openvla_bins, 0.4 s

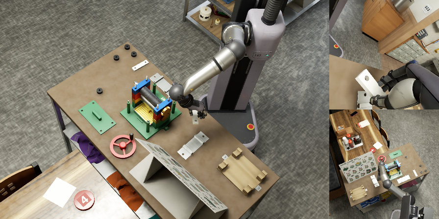R 138 19 1788, -6 57 82, 100 -2 8, 18, tips 12 24 106, 18 55 107, 3 55 108, -11 64 102. Base. Camera 1646, 6 -54 -84

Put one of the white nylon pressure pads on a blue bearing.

95 105 105 125 160 176 11 128 128 128 128 128 128 128 128 128 128 128 128 128 128 128
